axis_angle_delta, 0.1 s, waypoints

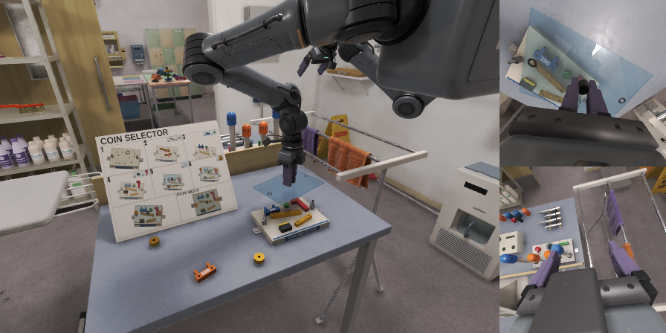R 608 -70 419, 70 0 -72, 0 -100 0, 94. L 295 205 107, 1 0 -100, 52 -85 0, 19. Base. Camera -359 627 547, 83 -35 -45, -39 -92 -2

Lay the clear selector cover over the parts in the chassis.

right position: 0.0 0.0 0.1; rotation: -0.87 -0.20 -0.46 0.1
left position: -7.0 4.1 -0.5; rotation: 0.00 0.04 -1.00 13.6; gripper: 0.0
base: 0.0 0.0 0.0
